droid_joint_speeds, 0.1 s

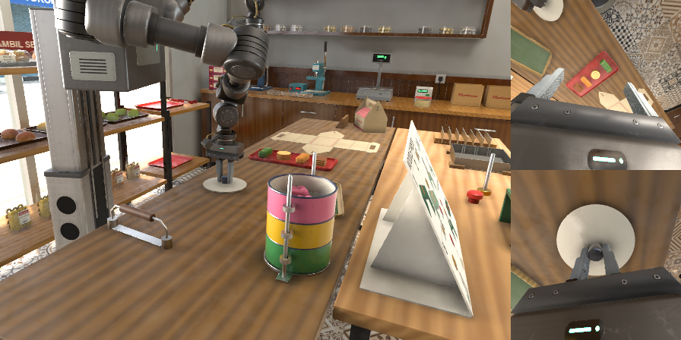R joints 81 -4 -120 103 -63 -15 126, 365 -12 27, 0 0 -100, -94 34 0, 25. L joints 140 34 -128 126 -61 29 -170, 430 260 375, 0 -1 -100, -26 97 -1, 110. Torso joints 859. Camera 505 -1145 436, -4 95 -31, 100 5 3

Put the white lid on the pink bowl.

[0.33, 0.04, 0.25, 0.40, -0.25, 0.19, 0.34, 1.00, 0.00, 0.00, 0.00, 0.01, 0.00, -0.01, 0.01, 0.00, 0.002]
